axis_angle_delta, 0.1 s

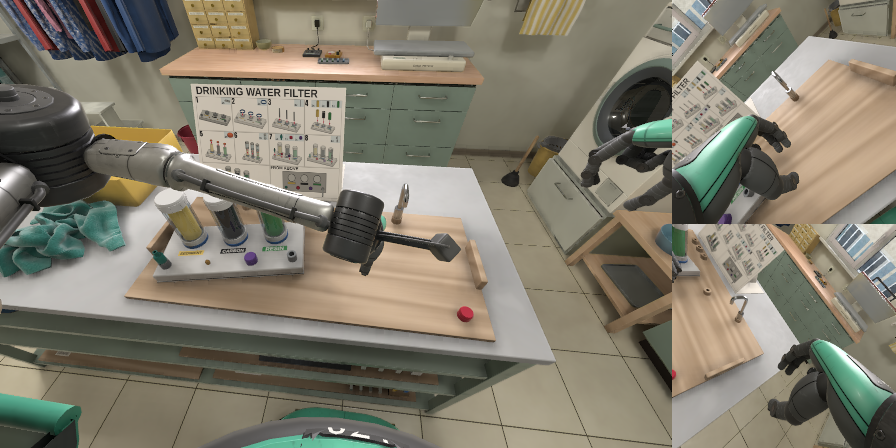R 459 -376 1131, 2 1 -100, 86 50 2, 44, tips 15 17 124, 24 76 125, 7 76 126, -10 40 66, -21 39 60. L 384 -12 993, 0 1 -100, -99 13 0, 38, tips 15 -21 124, 24 -73 125, 6 -74 125, -10 -40 65, -22 -39 59. Base. Head 7 45. Camera 100 10 1390, 67 9 -74, 12 -99 -1

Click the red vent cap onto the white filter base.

right position: 0.0 0.0 0.0; rotation: 0.97 0.10 0.24 0.1; gripper: 4.5; thumb: 0.0 -0.1 0.0; middle: 0.0 0.0 0.0; ring: 0.0 0.0 0.0; little: 0.0 -0.1 0.0
left position: -0.6 -5.1 -1.3; rotation: -0.18 -0.03 -0.98 2.8; gripper: 3.7; thumb: 0.0 0.0 0.0; index: 0.0 0.0 0.0; middle: 0.0 0.1 0.0; ring: 0.0 0.0 0.0; little: 0.1 0.0 0.0
base: 0.0 0.0 0.0
